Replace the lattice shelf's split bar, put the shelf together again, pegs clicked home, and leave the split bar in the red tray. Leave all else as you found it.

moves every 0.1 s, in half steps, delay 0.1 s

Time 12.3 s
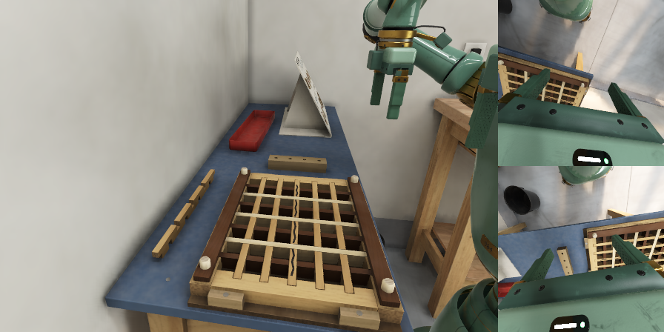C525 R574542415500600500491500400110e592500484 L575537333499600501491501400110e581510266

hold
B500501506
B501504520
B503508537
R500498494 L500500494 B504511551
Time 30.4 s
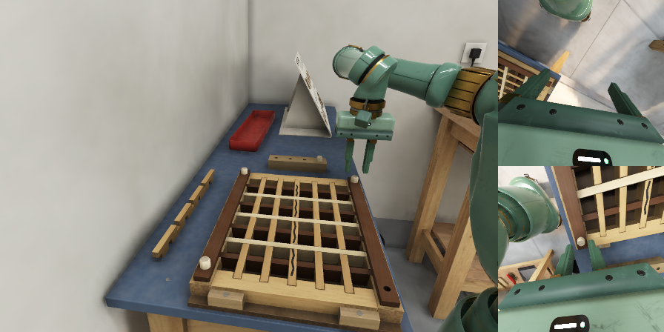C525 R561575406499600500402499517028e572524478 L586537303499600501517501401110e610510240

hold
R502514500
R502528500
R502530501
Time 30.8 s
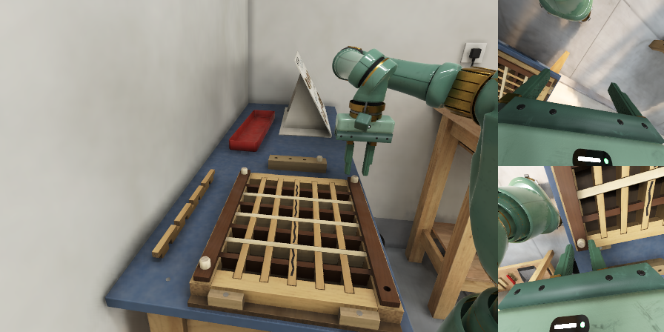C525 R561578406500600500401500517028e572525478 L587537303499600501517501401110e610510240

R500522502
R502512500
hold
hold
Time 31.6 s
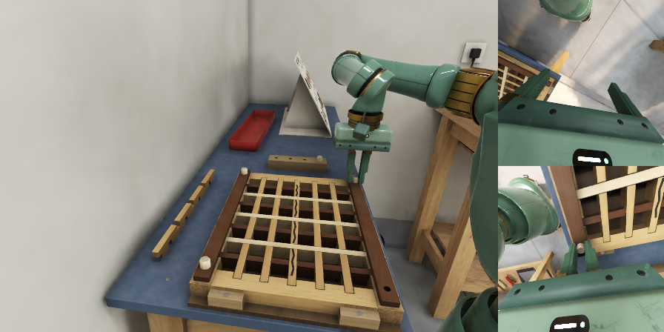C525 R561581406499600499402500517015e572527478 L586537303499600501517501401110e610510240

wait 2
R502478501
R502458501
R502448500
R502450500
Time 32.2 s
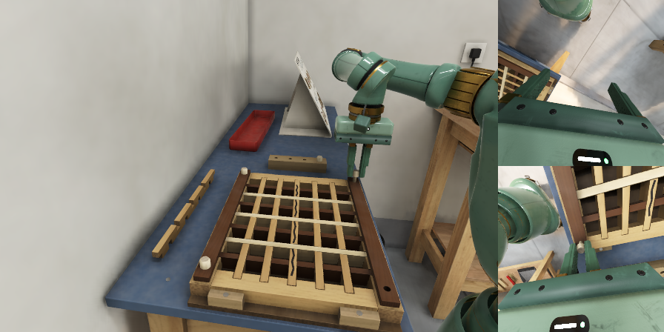C525 R561574406499600499402499517015e573524478 L587537303499600501517501401110e610510240

R500472500
hold
hold
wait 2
B502501500
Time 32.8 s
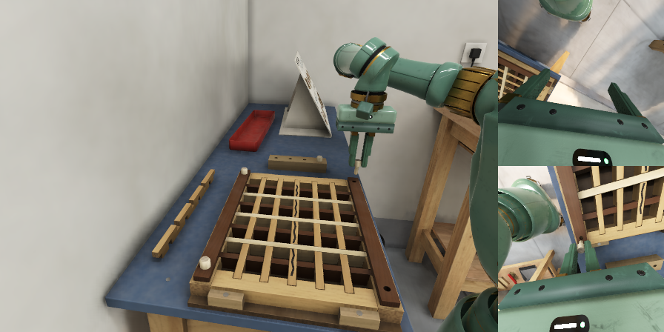C525 R561571406499600499401500517015e573523478 L586537303499600501517501401110e610510240

B506502500
R500500500 B511503500
B515505500
B518506500
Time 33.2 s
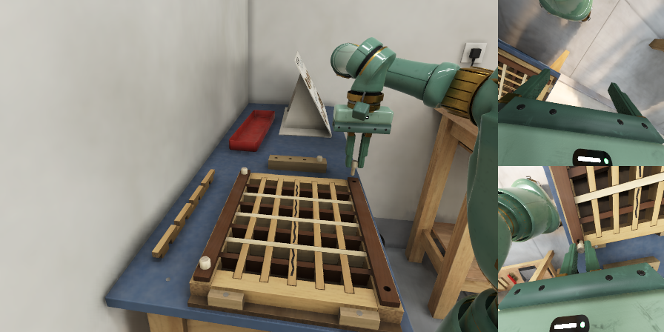C525 R557571404499600499401500517015e569523476 L582537301499600500517501401110e606510238

B521506500
B522507500
B523507500
B522507500
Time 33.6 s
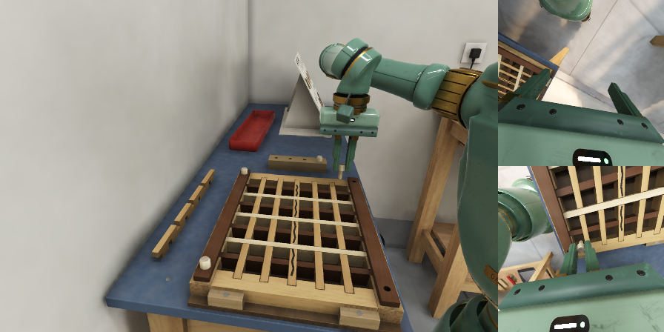C525 R548571400499600499401500517015e560523472 L574537297499600501517501401110e597510234

B521507500
B519506500
B516505501
B511504500
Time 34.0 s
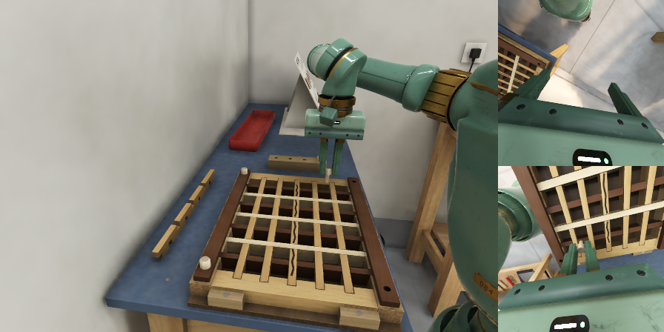C525 R540571396500600499401500517015e552523467 L566537293499600501517501401110e590510229

B507502500
hold
hold
hold
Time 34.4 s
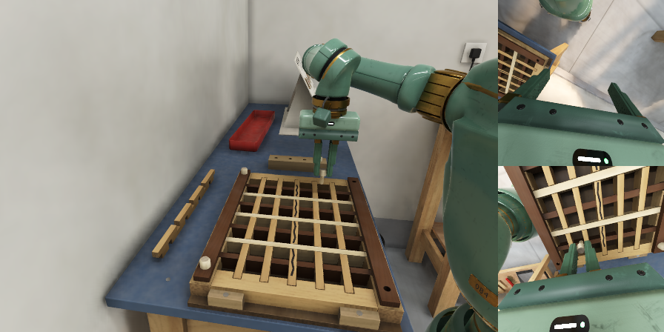C525 R539571395499600499401500517015e551523467 L565537292499600501517501401110e588510229

hold
hold
R501494520
R502490543
R501494567
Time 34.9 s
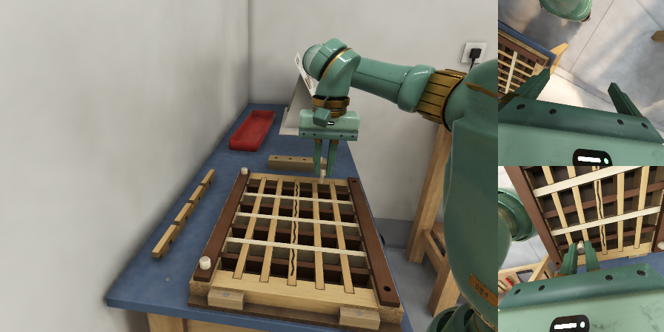C525 R539570398499600499401499517015e555523470 L564537292499600501517501401110e588510229

R500498588
R500500598
R501502600
R501504600
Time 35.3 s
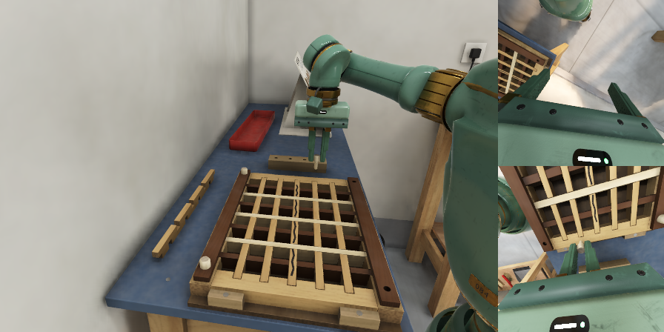C525 R539570416499600498401500517015e573528483 L565537292499600501517501401110e588510229

R500506598504500499500
R500510597
R501512590
R502516571
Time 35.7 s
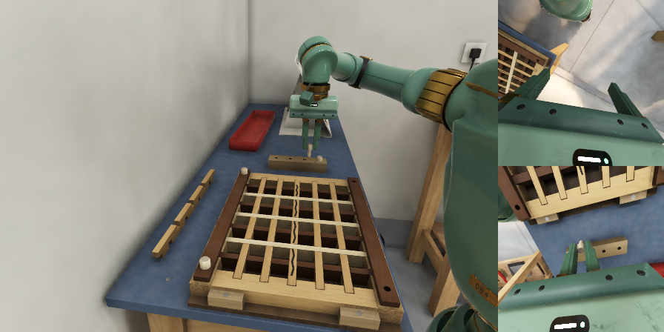C525 R539572437500600498401500517015e590534489 L565537292499600501517501401110e588510229

R500516545
R499512521
R499510506
hold
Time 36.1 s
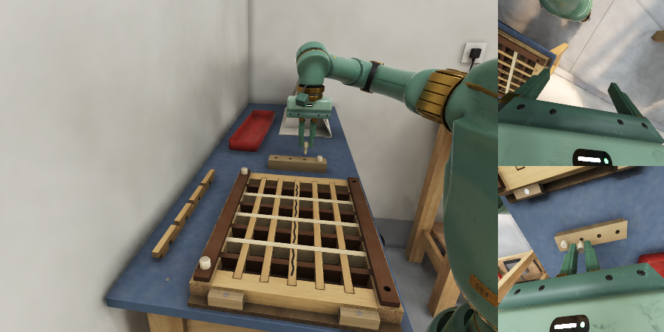C525 R539575445500600499401500517015e594536490 L565537292499600501517501401110e588510229

R500502500
hold
hold
R502500500
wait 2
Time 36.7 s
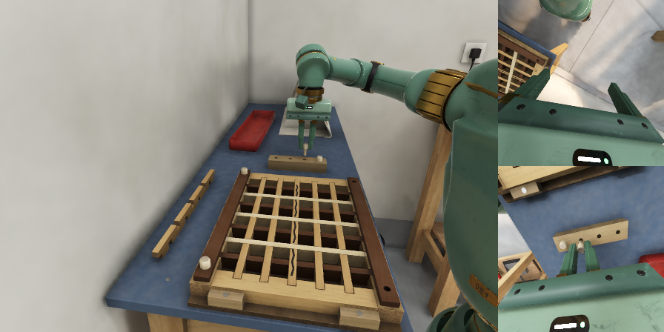C525 R539576445500600499401500517015e595536490 L565537292499600501517501401110e588510229

hold
R502508501
R503516503
R503518503
R500518502
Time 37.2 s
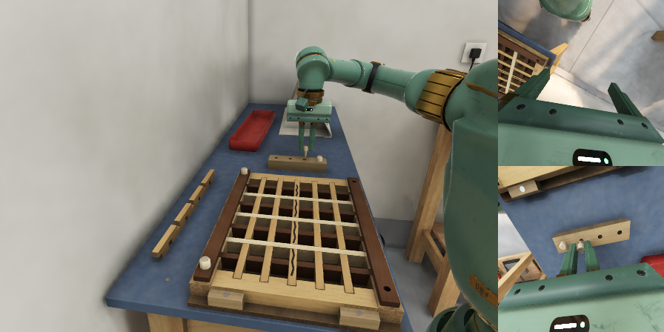C525 R539578446500600499401500517015e596536490 L565537292499600501517501401110e588510229

R500518500
R502518500
R502512500
hold
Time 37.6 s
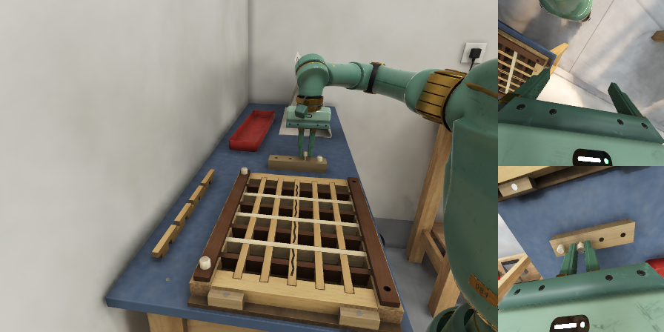C525 R539582446500600499401500517015e596536490 L565537292499600501517501401110e588510229

hold
hold
R500508502
R500514502500500500513
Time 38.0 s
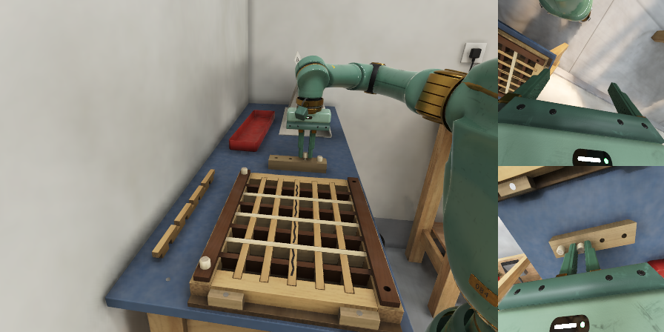C525 R539583446500600499401500517015e596536490 L565537292499600501517501401110e588510229

R502510500
hold
hold
hold
R500500500
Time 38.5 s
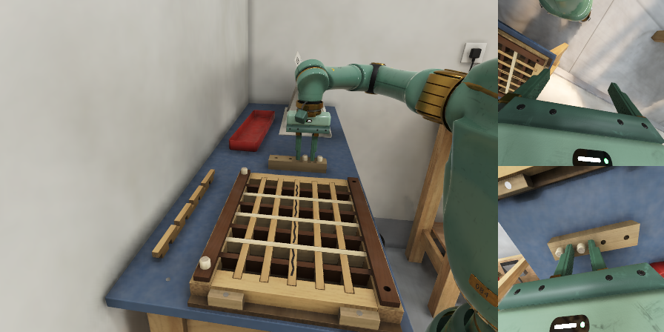C525 R539584446500600499401500517028e597537490 L565537292499600501517501401110e588510229

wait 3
R500484500
R499468494
R484462465
R466466434
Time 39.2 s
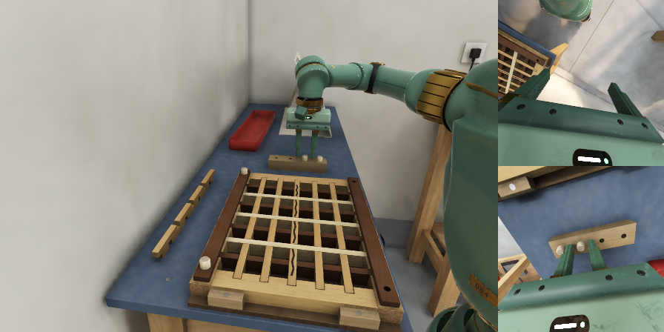C525 R538580444499600499401500517028e592535489 L565537292499600501517501401110e588510229

R455474412
R451484405e393464463
R450488401e397460454
R451488403
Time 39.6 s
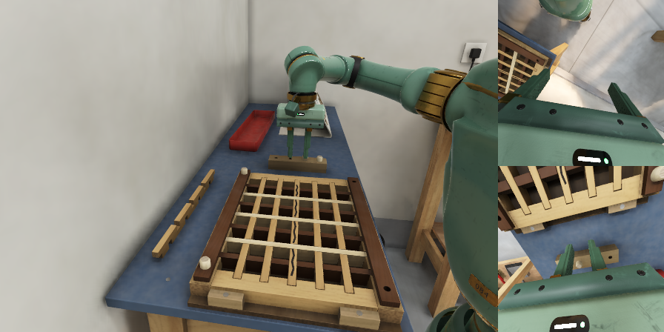C525 R528575426500600500401500517028e570528481 L565537292499600500517501401110e588510229

R451490403
R450492401
R453494402
R450494401
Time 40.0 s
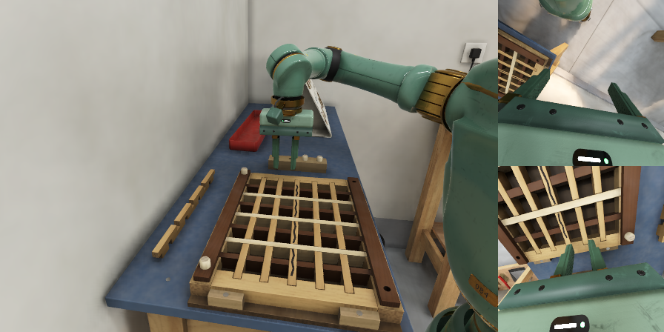C525 R518573405500600500401500517028e550523466 L565537292499600500517501401110e588510229

R450494401
R450494401
R451496403
R449496403
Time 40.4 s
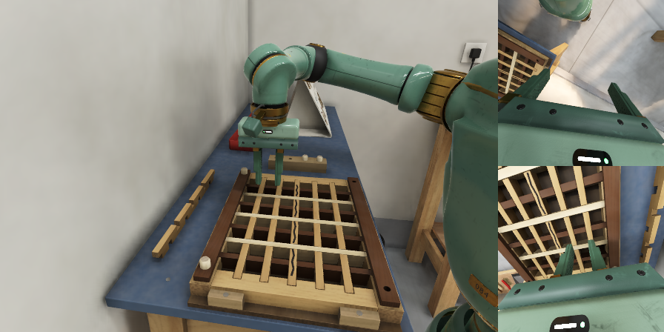C525 R507572383501600500401501517028e536521446 L565537292499600500517501401110e588510229

R449496403
R450498401
R450498401
R449500403
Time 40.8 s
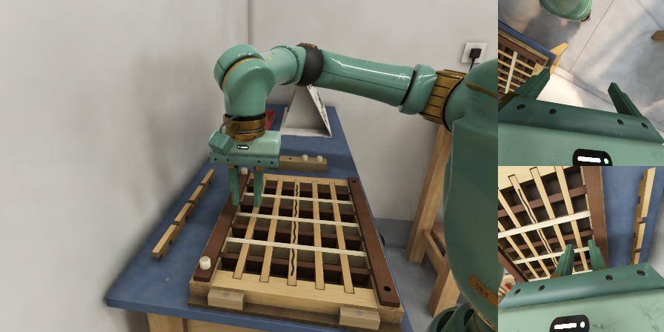C525 R496571362501600500401501517028e529520423 L565537292499600500517501401110e588510229

R449502405
R452506410
R463508431
R475512453
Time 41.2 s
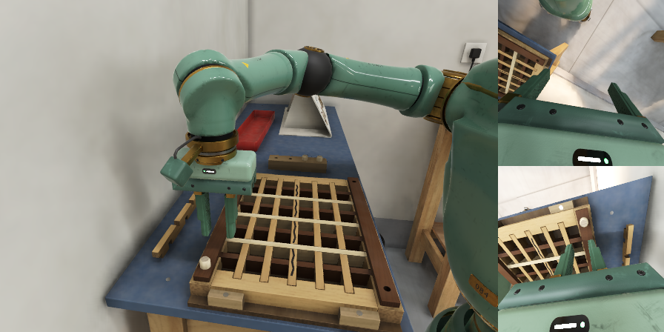C525 R486572342501600500401501517028e530521397 L565537292499600500517501401110e588510229

R485510479
hold
hold
R500500500
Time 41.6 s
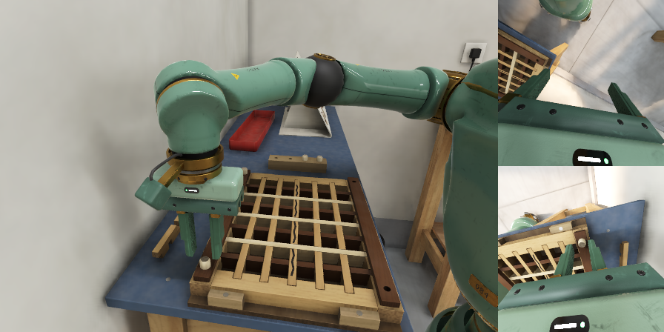C525 R483574337500600499401501517028e531523393 L565537292499600501517501401110e588510229

R500500500
hold
hold
hold
R501512504
